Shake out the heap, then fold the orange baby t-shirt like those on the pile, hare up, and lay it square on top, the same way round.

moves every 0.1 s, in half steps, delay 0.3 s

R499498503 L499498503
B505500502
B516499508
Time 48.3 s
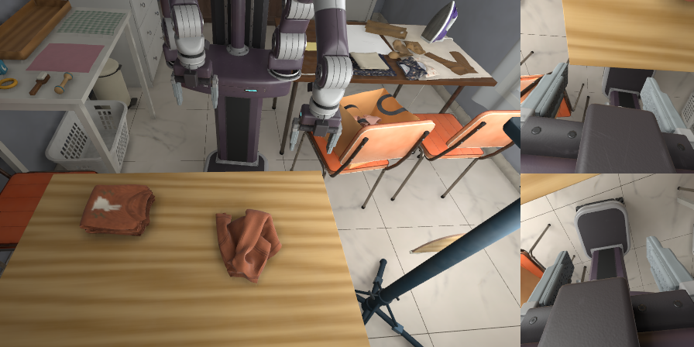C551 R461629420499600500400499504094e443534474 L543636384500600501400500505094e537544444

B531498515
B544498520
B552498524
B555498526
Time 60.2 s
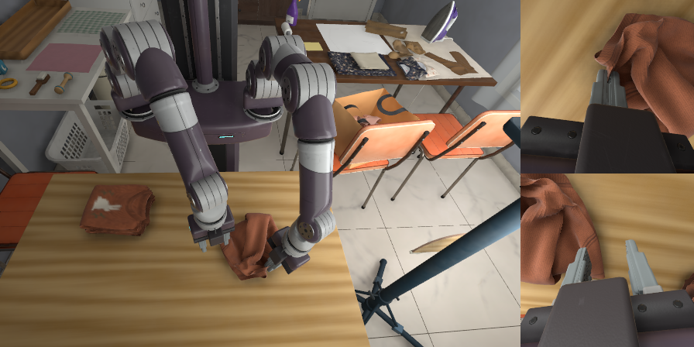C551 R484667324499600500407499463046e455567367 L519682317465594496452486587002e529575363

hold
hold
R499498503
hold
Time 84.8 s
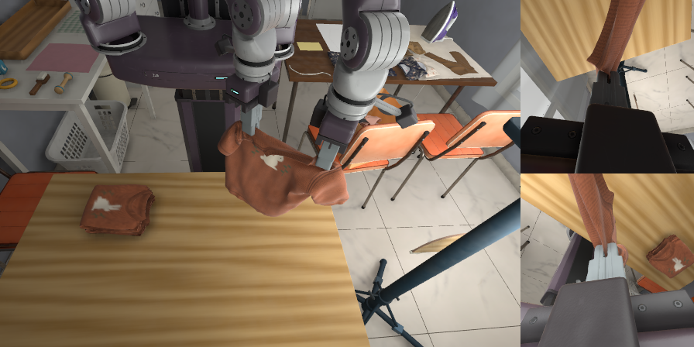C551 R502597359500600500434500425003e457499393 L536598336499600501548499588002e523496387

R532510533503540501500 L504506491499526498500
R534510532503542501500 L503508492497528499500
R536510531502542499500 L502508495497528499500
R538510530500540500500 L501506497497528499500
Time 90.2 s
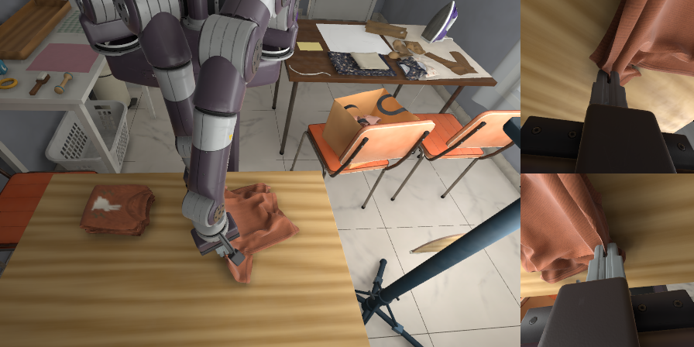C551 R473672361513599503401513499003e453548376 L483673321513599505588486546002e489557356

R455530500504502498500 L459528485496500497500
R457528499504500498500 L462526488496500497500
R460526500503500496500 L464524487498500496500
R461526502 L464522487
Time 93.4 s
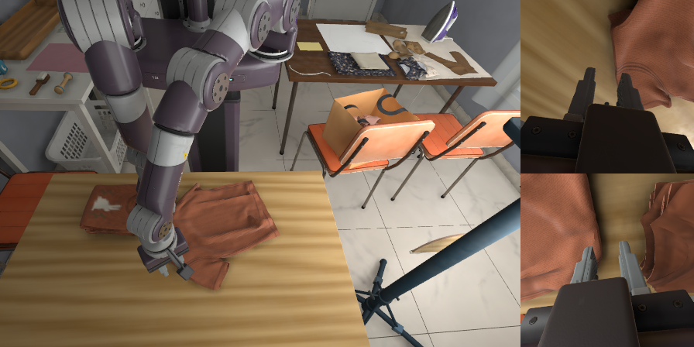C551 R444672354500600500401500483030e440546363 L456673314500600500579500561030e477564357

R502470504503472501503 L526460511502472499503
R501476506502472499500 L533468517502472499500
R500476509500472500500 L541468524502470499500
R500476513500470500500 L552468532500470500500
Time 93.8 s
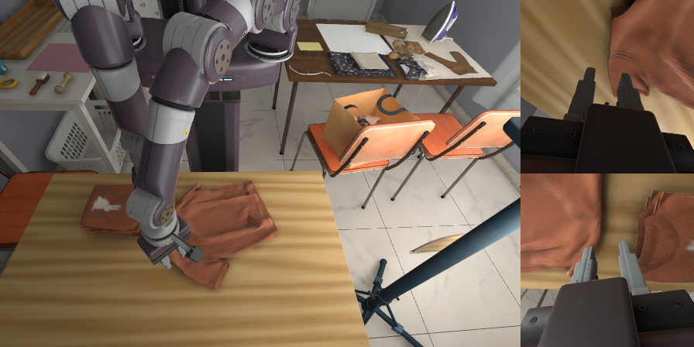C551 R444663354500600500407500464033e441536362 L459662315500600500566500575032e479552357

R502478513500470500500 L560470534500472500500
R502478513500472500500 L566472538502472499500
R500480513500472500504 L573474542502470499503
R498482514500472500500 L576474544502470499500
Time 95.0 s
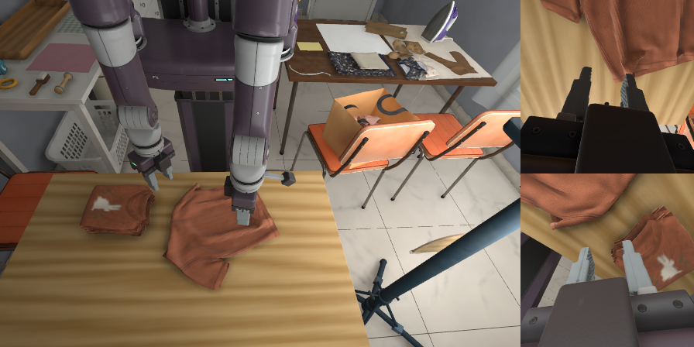C551 R443651362500600500447500415041e440524369 L504646339499600499507501600039e507523364

R498490514502472499500 L568486542502472499500
R499490512500472500500 L562486538502472499500
R499490512500470500504 L555486533501470497503
R499492512500470500500 L545488527501470497500
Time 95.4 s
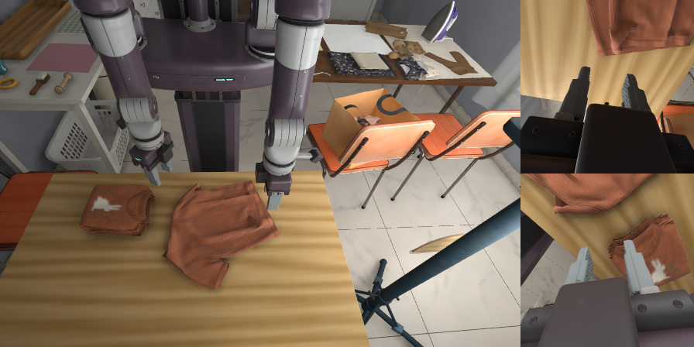C551 R443648365500600501469501405041e439522373 L521643349499600500483500599042e518518368

R499494507500474500500 L533492521502474499500
R498496505500484500500 L520494512500484500500
hold
hold
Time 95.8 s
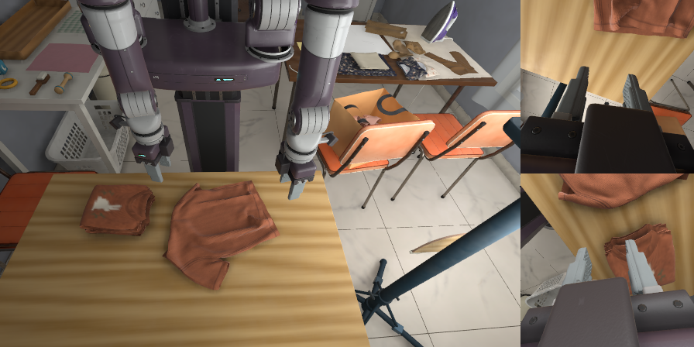C551 R443647366500600500487500401045e440521374 L529641354500600500465500594045e525516371

hold
hold
hold
R518512509500492500500 L495506494500498500500
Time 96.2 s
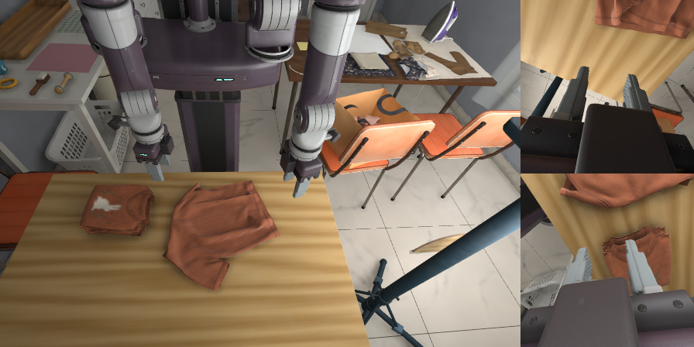C551 R443647367500600500490500401045e440520374 L530641354500600500463500593045e526516372

R540526518500484500500 L490512485500496500500
R556536521500482500500 L489516479500496500500
R563540522500482500500 L487516475500496500500
R568542524499484498500 L486518473500496500500
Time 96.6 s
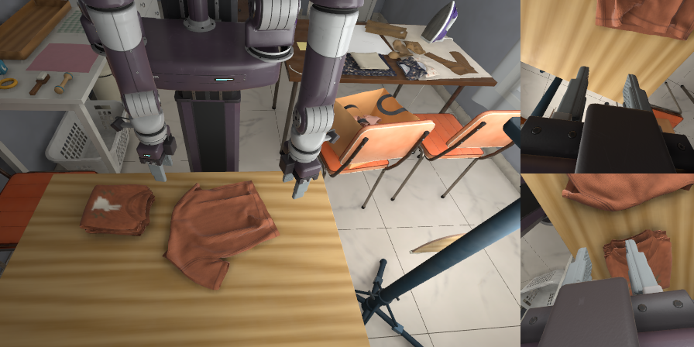C551 R447650368500600500495500400045e444523374 L529642352500600500461500592045e525517370

R569542525499482498500 L485520474
R567542526499482498500 L483522475498498501500
R566538525499484498500 L485524479497496499500
R566534525500486500500 L486526482499496498500
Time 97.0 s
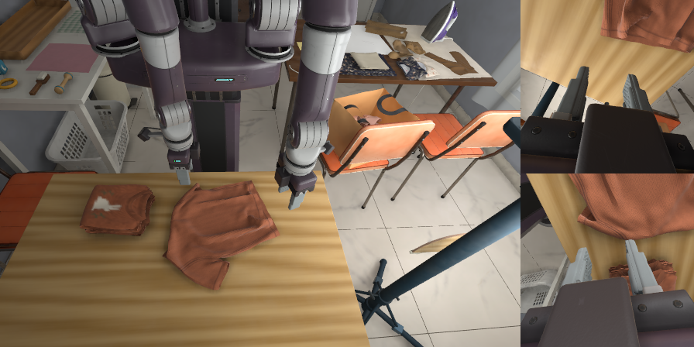C551 R461659373499600500508500400045e458533378 L526647346500600501459499591045e523522366

R566532525502486499500 L487530488500496500500
R567530526501486497500 L488538495
R568528528499488498503e549532531 L488546499e498522492
R568526528499488498500e560530526 L488554499e494552483
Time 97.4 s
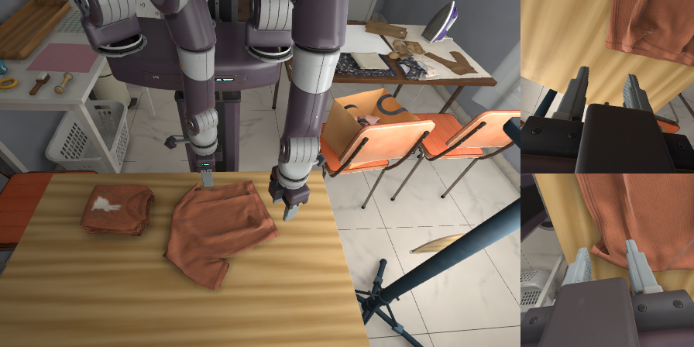C551 R477669379499600501521501402045e470541383 L523654342500600501456499590045e521528362

R565526527499488498500e553528525 L490560498e497560481
R542516517 L493540499e496540493
hold
hold
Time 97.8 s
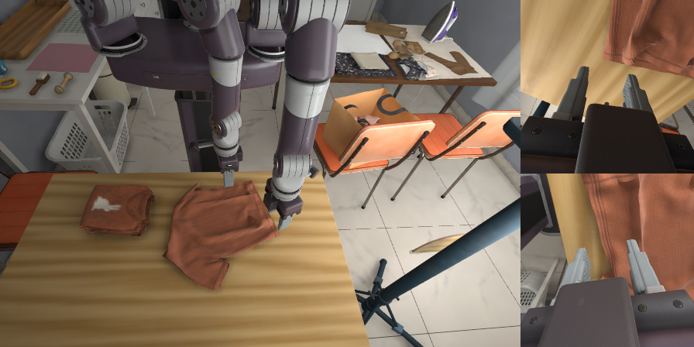C551 R490674385499600500529500404048e482548388 L521666342500600501456499590045e520539358

L496496502
hold
R514508506500496500500 L498520501
R532518515500492500500e532520511 L494548501
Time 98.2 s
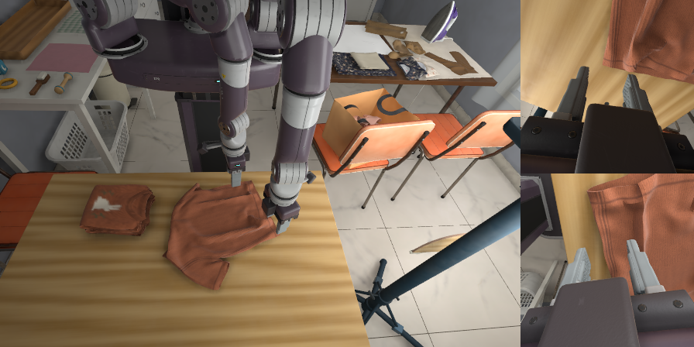C551 R491674385500600500529500404048e483548389 L521666342500600500456500590045e520541358

R530516514500492500500e532518511 L494546501
R513506507 L496520500
R504500503 L496502502
hold
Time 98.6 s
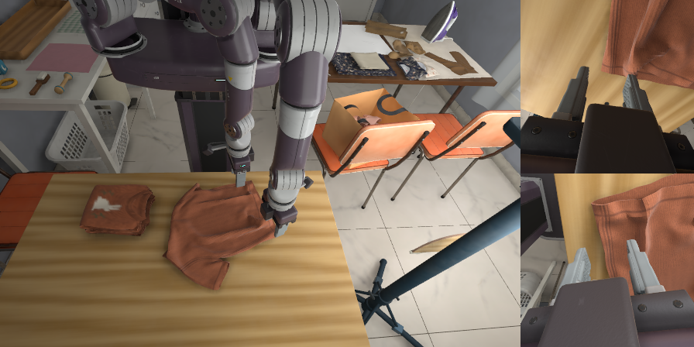C551 R496677387499600500533501406048e488551391 L521674341500600501456499590045e519548356

R503506505500496500500 L496512502
R511518508500492500500 L496536502
R510526506500492500500 L498544501
R498498501500500500500 L499500503
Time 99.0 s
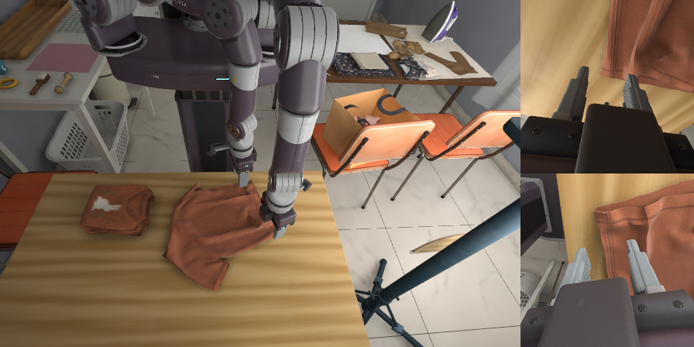C551 R496678388500600500534500406048e488552391 L520675342500600500456500590045e519549356

hold
L496498502
hold
hold
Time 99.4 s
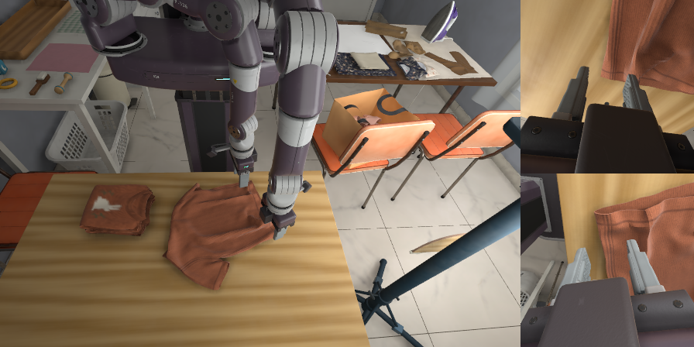C551 R497678387500600500534501406048e488552391 L520676342500600500456500590045e519550356

R496500502
R494500501 L492498502 B500502500
R487498500 L487498500 B500505500
R482498500 L482498500 B500508500
R479498499 L479498499 B500510500
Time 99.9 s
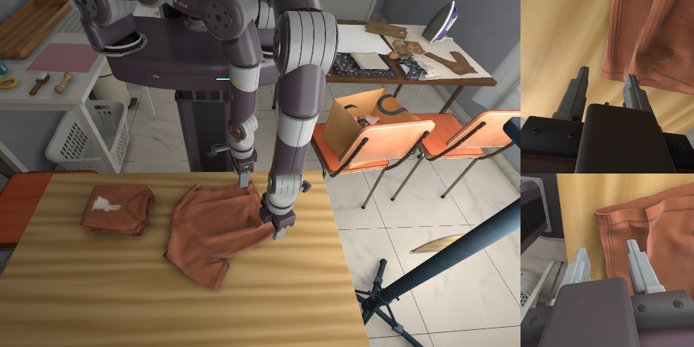C551 R496678387500600500534501406048e488552391 L520676342500600500456500590045e519550356

R473500500 L475498499 B500512500
R470498499 L470498499 B500514500
R467498501 L468498498 B500515500
R469498500 L468498498 B500515500
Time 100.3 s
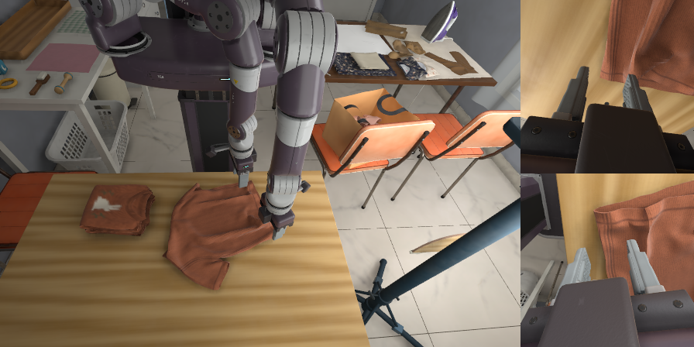C551 R496678387500600500534500406048e490552391 L520676342500600500456500590045e520550356

R468500498 L468498498 B500515500
R468500498 L469498500 B500514500
R470498499 L470498499 B500513500
R475498499 L473498500 B500512500
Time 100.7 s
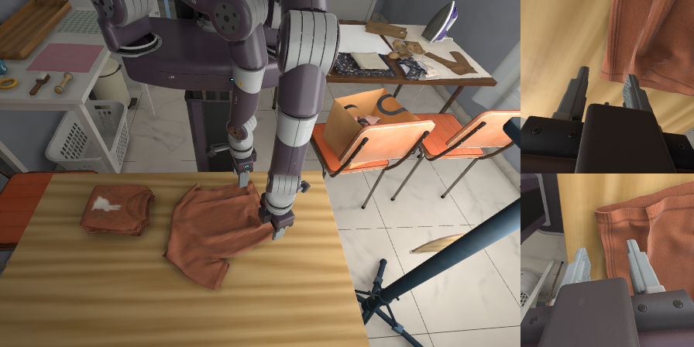C551 R496678387500600500534500406048e493552389 L520676341500600500456500590045e521550356

R479498502 L478498500 B500510500
R485498501 L485498501 B500507500
R491498500 L491498500 B500504500
L494498501
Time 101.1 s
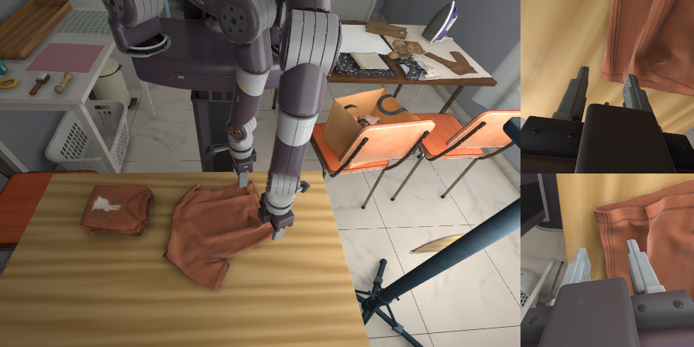C551 R496678387500600500534500406048e497551387 L520676342500600500456500590045e521550357

hold
hold
hold
hold
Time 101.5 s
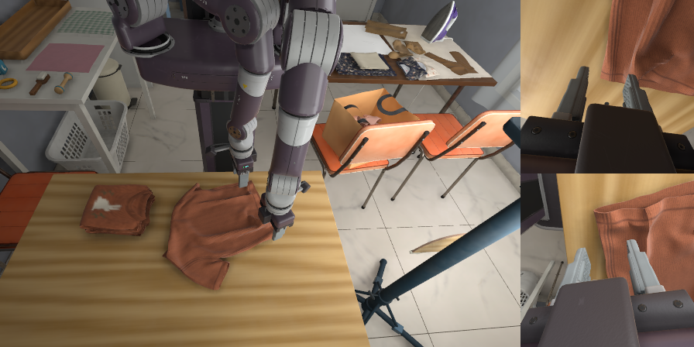C551 R496678387500600500534500406048e497551387 L520676342500600500456500590045e522550357

hold
hold
R498500501 L498500501
R504510503500498500500 L499514503
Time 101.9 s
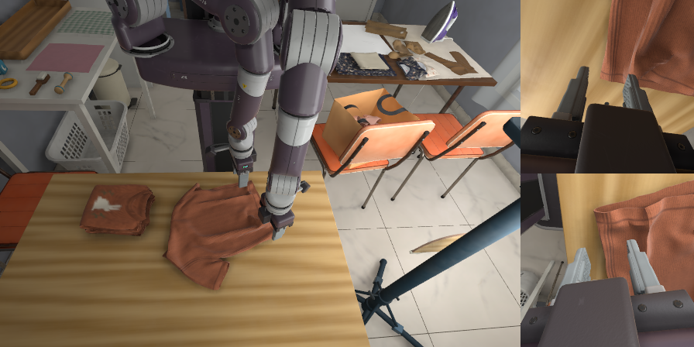C551 R496678387500600500534500406048e498551387 L520676342500600500456500590045e522550357

R512520505500496500500 L500530504
R513526509500494500500 L502536504
R500498500500500500500 L499500503500500500500
R498500501
hold
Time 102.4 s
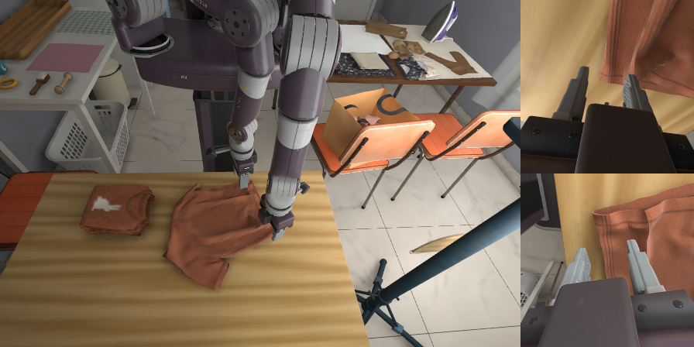C551 R496679387500600500535501406048e498553387 L520677342500600500456500590045e522552357

hold
hold
L498496501
R499496503
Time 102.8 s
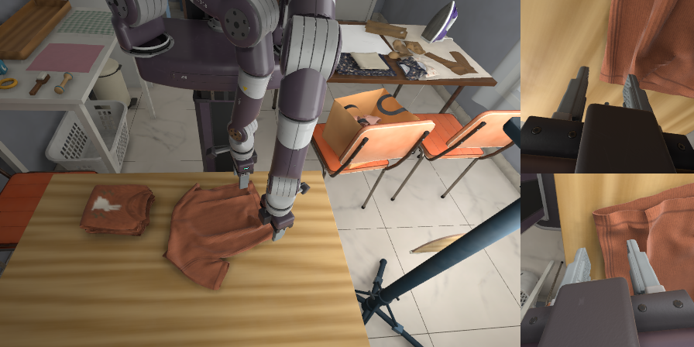C551 R496679387499600501535501406048e498553386 L520678342500600501456499590045e522552357

Re498498501 Le501500502
Re496500502 L499498503e500502504
Re496502502 Le500502504
R498498501
hold
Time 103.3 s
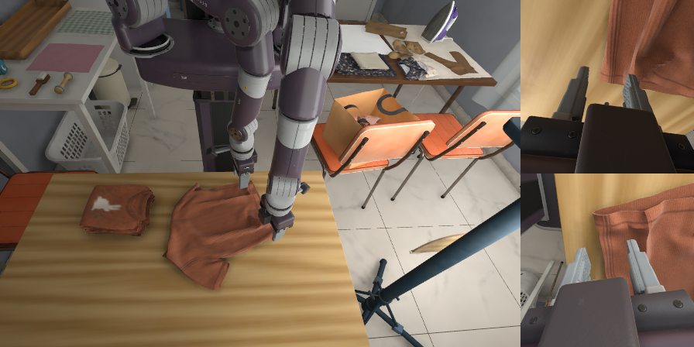C551 R497679387500600500535501406048e497552387 L520678342500600501456499590045e522552357

hold
hold
hold
hold
hold
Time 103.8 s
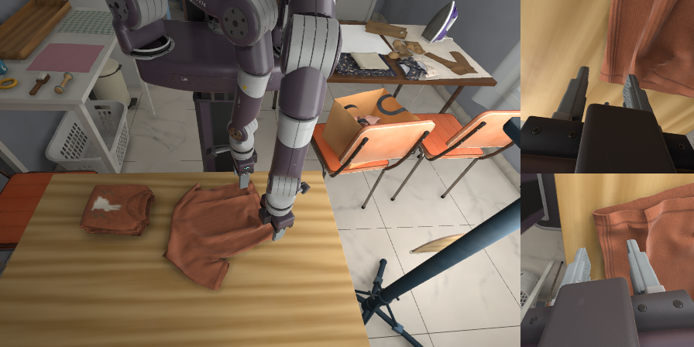C551 R497679387499600500535501406048e497552387 L520677342500600501456499590045e522552358

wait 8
R482494496
R464490487500498500500
R452488482
R447488480500498500500
R445486481497498499500
R448486482
